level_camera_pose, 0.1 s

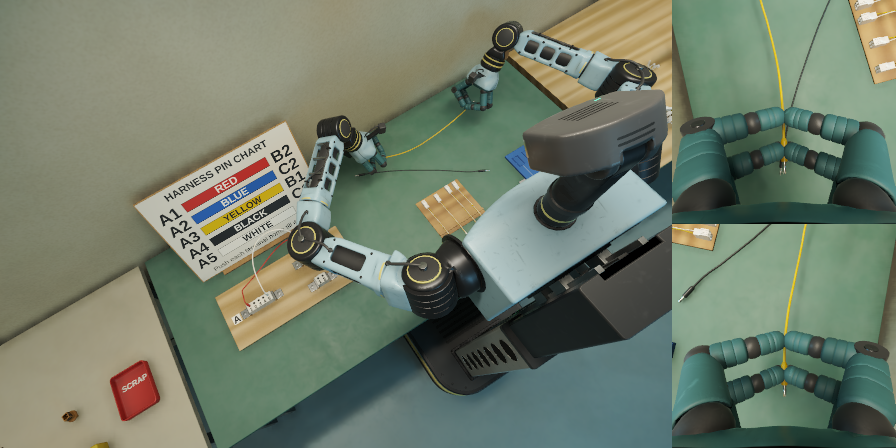R 275 980 770, -39 85 -36, -69 0 73, 0, tips 19 -6 109, 19 7 109, -19 7 109, -19 -7 109. L 14 980 622, 51 85 15, 27 1 -96, 0, tips 19 6 108, 19 -7 109, -19 -7 108, -19 7 108. Base. Camera 1056, -11 92 39, 99 12 0
R569745443461585464431500573000t500500500i500500500m500500500r500500500 L503745405551585515527501404000t500500500i500500500m500500500r500500500 B500500500

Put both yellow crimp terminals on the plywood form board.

R570740434462585463431501572000t500501499i500499499m500498499r500501499 L504740396t500499499i500501499m500501499r500499499
